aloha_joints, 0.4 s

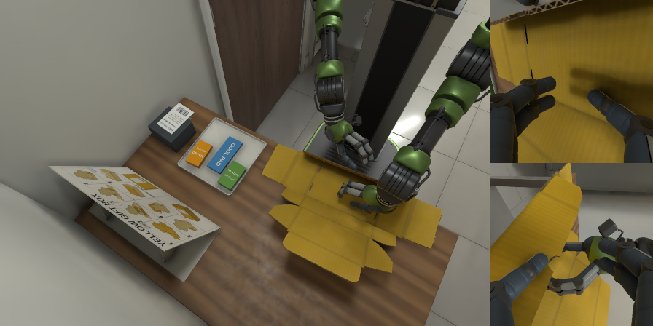R joints -30 -14 92 16 -48 -46, 407 78 96, 43 85 -32, 0 35 94, 57, tips 0 -36 145, 12 38 146, -12 38 146. L joints -5 9 71 -3 -79 -86, 500 101 35, -1 -61 -79, 3 79 -61, 36, tips 0 27 146, 12 -26 146, -12 -26 146. Torso joints 836. Base. Camera 930 103 979, -34 -32 -88, -55 83 -9
[-0.093, 0.150, 1.242, -0.045, -1.385, -1.505, 0.28, 0.000, 0.027, 0.146, 0.012, -0.026, 0.146, -0.012, -0.026, 0.146, -0.528, -0.251, 1.599, 0.274, -0.838, -0.795, 0.45, 0.000, -0.036, 0.145, 0.012, 0.038, 0.146, -0.012, 0.038, 0.146, 0.836, 0.000, 0.000, 0.000]

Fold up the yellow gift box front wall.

[-0.093, 0.151, 1.211, -0.037, -1.365, -1.506, 0.45, 0.000, 0.048, 0.148, 0.012, -0.026, 0.147, -0.012, -0.026, 0.147, -0.496, -0.193, 1.529, 0.293, -0.841, -0.850, 0.47, 0.000, -0.038, 0.146, 0.012, 0.038, 0.146, -0.012, 0.038, 0.146, 0.835, 0.000, 0.000, -0.001]
